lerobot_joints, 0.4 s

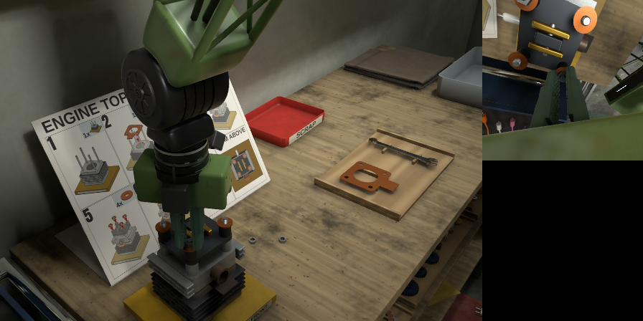R joints -16 11 132 0 37 52, 529 138 169, 0 0 -100, -59 -81 0, 12. Torso joints 559. Base. Camera 65 285 614, 76 -37 -54, -44 -90 -1
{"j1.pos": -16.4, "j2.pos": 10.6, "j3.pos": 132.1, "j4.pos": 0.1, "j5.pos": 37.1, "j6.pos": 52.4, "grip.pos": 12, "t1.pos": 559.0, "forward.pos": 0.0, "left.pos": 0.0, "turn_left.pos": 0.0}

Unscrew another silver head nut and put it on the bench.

{"j1.pos": -16.4, "j2.pos": 10.7, "j3.pos": 132.1, "j4.pos": 0.2, "j5.pos": 37.1, "j6.pos": 14.7, "grip.pos": 0, "t1.pos": 559.0, "forward.pos": 0.0, "left.pos": -0.1, "turn_left.pos": 0.0}
